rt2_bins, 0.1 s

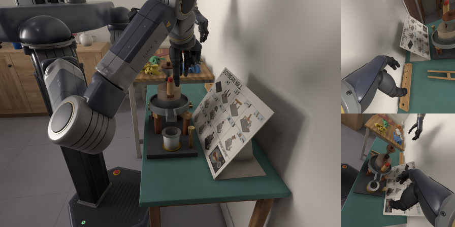R 421 -116 1092, 2 2 -100, -1 100 2, 60, tips 15 9 124, 24 84 125, 6 84 125, -10 40 66, -22 39 59. L 380 448 1096, 0 0 -100, -81 59 0, 68, tips 15 -5 124, 24 -88 125, 6 -88 125, -10 -40 66, -22 -39 59. Base. Camera 544 -669 1301, -23 83 -51, 96 26 -1

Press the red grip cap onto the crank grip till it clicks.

0 137 111 128 128 129 116 96 128 128 128 128 128 128 128 128 128 128 128 128 128 128 128 128 128 128 128 128 128 75 128 128 128 128 128 128 128 128 128 128 128 128 128 128 128 128 128 128
